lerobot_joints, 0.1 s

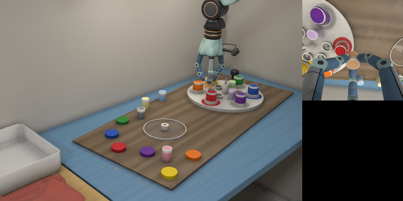R joints -7 19 107 -1 44 -56, 446 58 132, 0 1 -100, 45 89 1, 24, tips 0 -19 146, 18 10 146, -17 10 146. Torso joints 230. Base. Camera -218 1215 628, 57 -71 -41, -77 -63 1
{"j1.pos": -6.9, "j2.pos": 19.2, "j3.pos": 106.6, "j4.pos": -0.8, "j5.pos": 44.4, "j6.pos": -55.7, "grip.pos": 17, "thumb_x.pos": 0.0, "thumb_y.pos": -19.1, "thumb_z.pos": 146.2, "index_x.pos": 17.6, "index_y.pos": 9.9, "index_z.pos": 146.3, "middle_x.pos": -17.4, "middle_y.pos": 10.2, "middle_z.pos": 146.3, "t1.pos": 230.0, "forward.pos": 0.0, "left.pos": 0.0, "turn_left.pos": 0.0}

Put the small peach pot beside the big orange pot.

{"j1.pos": -1.2, "j2.pos": 22.1, "j3.pos": 103.3, "j4.pos": -0.1, "j5.pos": 44.4, "j6.pos": -58.2, "grip.pos": 6, "thumb_x.pos": 0.0, "thumb_y.pos": -11.4, "thumb_z.pos": 142.8, "index_x.pos": 7.1, "index_y.pos": 4.8, "index_z.pos": 141.3, "middle_x.pos": -7.9, "middle_y.pos": 4.8, "middle_z.pos": 141.7, "t1.pos": 230.0, "forward.pos": 0.0, "left.pos": 0.2, "turn_left.pos": 0.0}
